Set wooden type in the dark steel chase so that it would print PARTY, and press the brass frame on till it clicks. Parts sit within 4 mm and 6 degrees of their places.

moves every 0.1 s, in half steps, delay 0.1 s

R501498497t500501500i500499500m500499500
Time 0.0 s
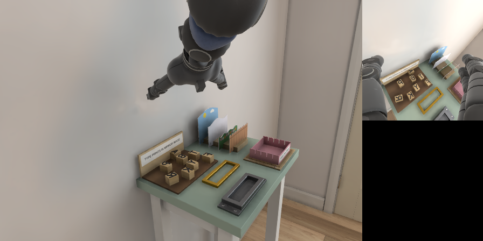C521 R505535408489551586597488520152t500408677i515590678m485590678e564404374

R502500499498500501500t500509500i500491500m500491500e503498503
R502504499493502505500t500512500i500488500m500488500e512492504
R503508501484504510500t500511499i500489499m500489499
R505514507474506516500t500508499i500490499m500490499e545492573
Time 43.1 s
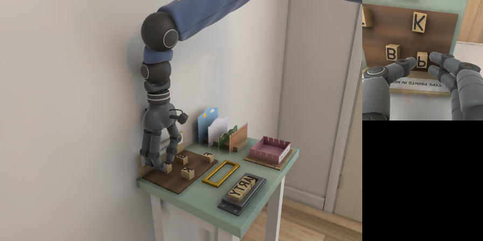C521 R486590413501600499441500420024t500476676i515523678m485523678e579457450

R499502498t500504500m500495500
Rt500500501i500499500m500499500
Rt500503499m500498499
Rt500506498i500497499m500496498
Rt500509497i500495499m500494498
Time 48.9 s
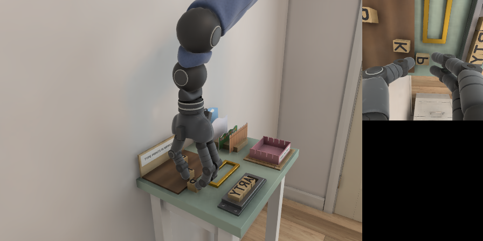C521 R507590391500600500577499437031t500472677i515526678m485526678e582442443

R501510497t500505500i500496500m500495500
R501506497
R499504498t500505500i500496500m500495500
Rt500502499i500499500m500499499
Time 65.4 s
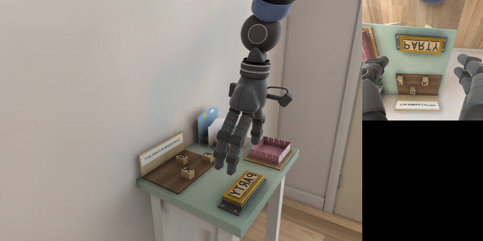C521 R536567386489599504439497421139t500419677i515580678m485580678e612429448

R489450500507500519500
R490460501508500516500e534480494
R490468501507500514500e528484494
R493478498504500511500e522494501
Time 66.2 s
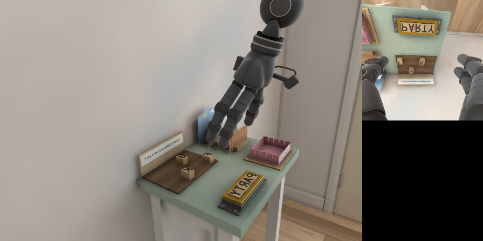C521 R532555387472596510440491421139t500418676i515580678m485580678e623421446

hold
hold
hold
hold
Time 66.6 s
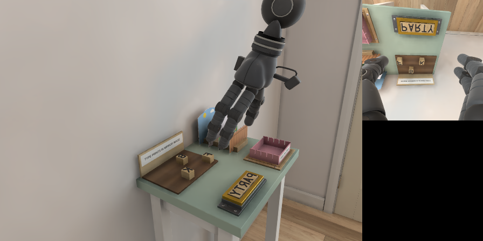C521 R532555387472595511440491421139t500418676i515580678m485580678e623422446

hold
hold
hold
hold
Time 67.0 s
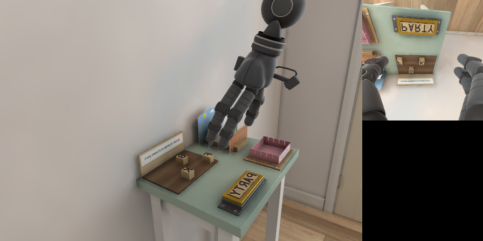C521 R532555387472595511440491421139t500418676i515580678m485580678e623422446

hold
hold
hold
hold
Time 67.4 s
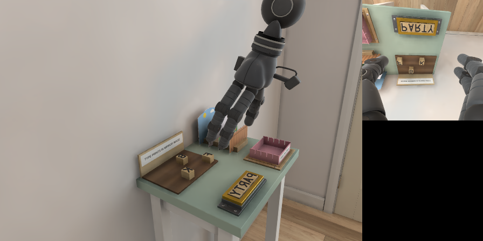C521 R532555387472595511440491421139t500418676i515580678m485580678e623422446

done
